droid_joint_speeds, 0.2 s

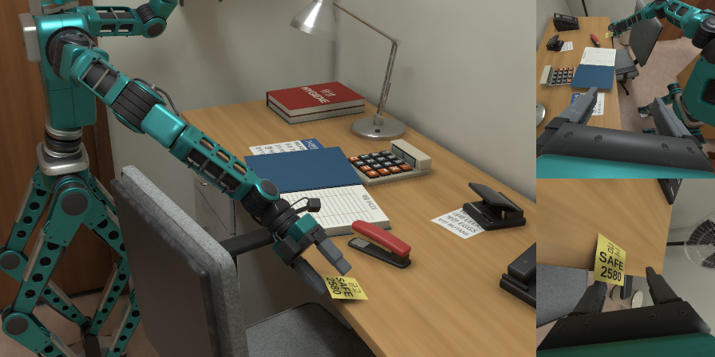R joints 74 77 -119 53 -144 19 7, 412 -802 783, 43 -67 -61, 33 -51 80, 69. L joints 77 18 -27 90 104 -106 149, 425 37 1170, -15 -75 -64, -96 26 -7, 94. Torso joints 144. Camera -98 -1781 1522, 33 84 -43, 93 -37 -2

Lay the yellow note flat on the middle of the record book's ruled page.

[0.05, 0.04, 0.01, 0.05, 0.03, 0.03, -0.07, 0.27, 0.00, 0.00, 0.00, 0.00, 0.00, 0.00, 0.00, 0.00, 0.000]
